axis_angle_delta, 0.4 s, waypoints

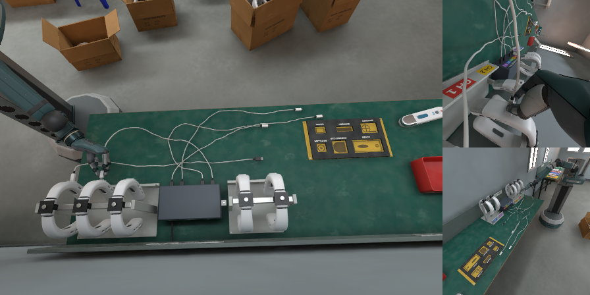R 501 -677 178, -9 -87 -48, 99 -10 1, 1, tips 16 35 124, 16 57 125, 7 45 62. Base. Camera 919 -963 989, 4 33 -94, 98 -21 -3

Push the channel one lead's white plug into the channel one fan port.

position: 0.0 0.1 -0.3; rotation: -0.15 0.45 -0.88 0.3; gripper: 0.0; thumb: 0.1 1.2 -0.4; index: 0.2 -1.1 -0.4; middle: 0.0 0.0 0.0
base: 0.0 0.0 0.0
